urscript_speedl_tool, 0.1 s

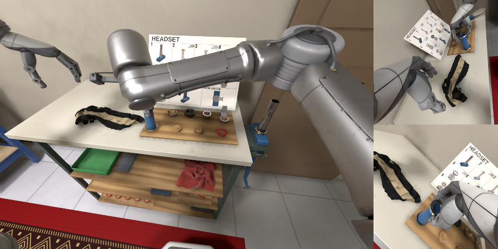R -135 294 404, 0 100 0, -8 0 100, 25, tips 15 28 134, 26 70 136, 7 68 135, -11 46 60. L -433 214 457, 0 100 0, -82 0 -57, 81, tips 11 -2 134, 25 -100 136, 7 -100 135, -11 -100 131. Base. Head 5 42. Camera 390, 0 67 74, 100 0 0

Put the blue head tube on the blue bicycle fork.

speedl(in_tool([-0.020, -0.009, -0.134, 0.00, 0.00, 0.00]), a=5) # right
rq_move(229) # right
set_thumb([0.000, 0.000, 0.000]) # right
set_index([0.000, 0.000, 0.000]) # right
set_middle([0.000, 0.000, 0.000]) # right
set_ring([0.000, 0.000, 0.000]) # right
speedl(in_tool([0.000, 0.000, 0.000, 0.00, 0.00, 0.00]), a=5) # left
rq_move(55) # left
set_thumb([0.000, 0.000, 0.000]) # left
set_index([0.000, 0.000, 0.000]) # left
set_middle([0.000, 0.000, 0.000]) # left
set_ring([0.000, 0.000, 0.000]) # left
set_base([0.000, 0.000, 0.00])
set_head([0.00, 0.00])
